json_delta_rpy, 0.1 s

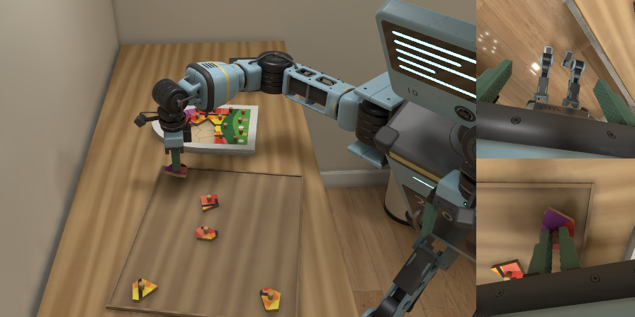R 398 -638 59, 1 0 -100, -57 -82 0, 11. L 350 107 289, 0 0 -100, 0 -100 0, 110. Base. Camera 1004 322 915, -52 -61 -60, -76 66 -1

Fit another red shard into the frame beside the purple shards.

{"right": {"position": {"x": -10.8, "y": -10.1, "z": 3.9}, "grip": 0.06}}
